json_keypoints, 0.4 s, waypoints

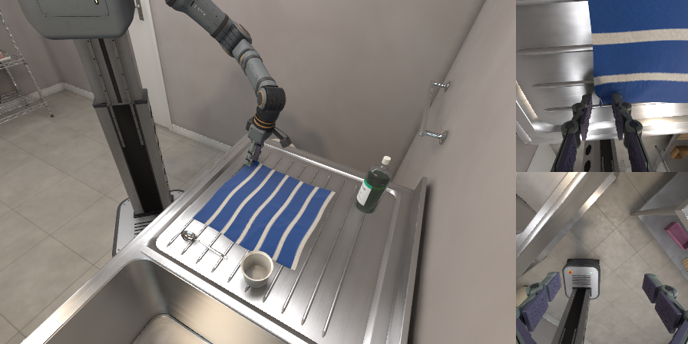R 641 -216 246, 0 0 -100, 0 -100 0, 106. L 372 435 22, -12 -17 -98, 68 -73 4, 28. Camera 1059 226 601, -71 24 -67, 28 96 5
{"right": {"points": [641.3, -215.5, 365.7, 641.1, -152.7, 245.6, 641.1, -278.6, 245.8]}, "left": {"points": [386.0, 455.7, 139.0, 388.0, 417.9, 22.6, 355.2, 453.0, 20.5]}}

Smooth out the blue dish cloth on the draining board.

{"right": {"points": [641.4, -215.4, 365.7, 641.3, -152.5, 245.7, 641.4, -278.5, 245.8]}, "left": {"points": [388.0, 453.2, 136.6, 386.4, 419.2, 19.9, 360.4, 447.1, 18.4]}}
